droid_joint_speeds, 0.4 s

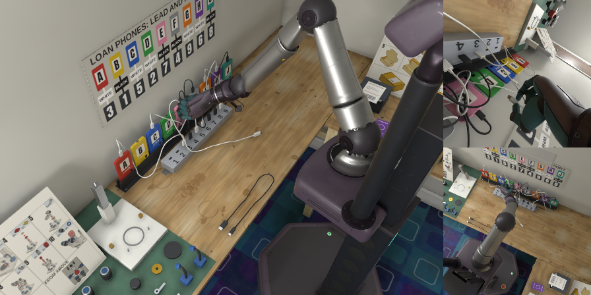R joints 11 42 21 109 119 39 106, 630 178 207, 95 18 -26, -25 93 -27, 2, tips 18 34 107, 19 57 108, 7 45 63, -10 43 56, -22 42 51. Torso joints 685. Base. Camera -175 811 1168, 45 -47 -76, -72 -69 0

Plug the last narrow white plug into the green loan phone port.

[-0.13, 0.31, 0.01, -0.37, 0.10, -0.09, -0.11, 1.00, 0.000, 0.000, 0.000, 0.000, 0.000, 0.000, 0.000, 0.000, 0.000, 0.000, 0.000, 0.000, 0.000, 0.000, 0.000, 0.000, 0.000, 0.000, 0.000]
